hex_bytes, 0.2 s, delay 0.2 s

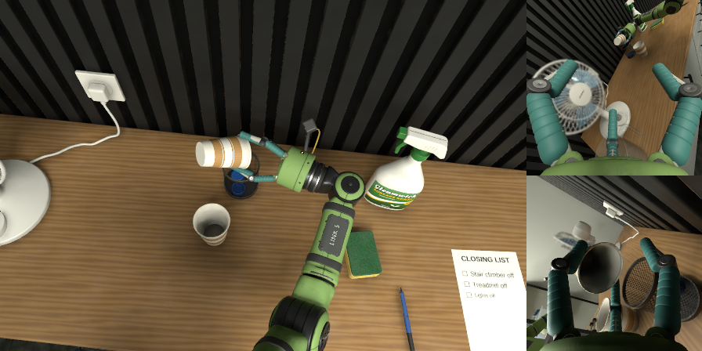R -11 704 425, -91 -3 41, 34 49 80, 78. L -567 537 55, 86 7 50, 48 21 -85, 102. Camera 849, 4 89 45, 100 -4 0

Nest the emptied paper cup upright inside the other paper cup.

81779480980E726669417800800800800800800001
